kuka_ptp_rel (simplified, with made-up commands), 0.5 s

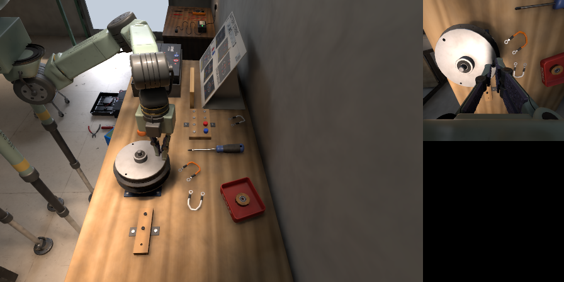R joints -8 115 82 88 65 98 -160, 623 -336 142, 0 0 -100, 97 -23 0, 8. Torso joints 596. Camera 649 -766 636, 18 66 -73, 98 -19 7

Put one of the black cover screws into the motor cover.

PTP_REL {A1 -0.13, A2 -0.30, A3 0.33, A4 0.55, A5 0.25, A6 -0.53, A7 -0.19}
GRIP(5.5)
